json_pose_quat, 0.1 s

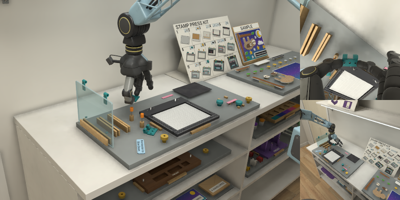R 724 419 936, 3 -2 -100, 76 -65 4, 36, tips 0 -31 158, 30 111 168, 0 28 160, -30 110 168. Base. Camera -283 802 1439, 83 -37 -43, -39 -92 3
{"arm": {"position": [0.724, 0.419, 0.936], "rotation": [0.017, 0.907, 0.421, 0.008], "gripper": 0.036, "thumb": [0.000, -0.031, 0.158], "index": [0.030, 0.111, 0.168], "middle": [0.000, 0.028, 0.160], "ring": [-0.030, 0.110, 0.168]}, "base": [0.000, 0.000, 0.000]}

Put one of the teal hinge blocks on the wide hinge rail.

{"arm": {"position": [0.721, 0.410, 0.943], "rotation": [0.011, 0.805, 0.593, 0.008], "gripper": 0.021, "thumb": [0.000, -0.029, 0.157], "middle": [0.000, 0.025, 0.159]}}
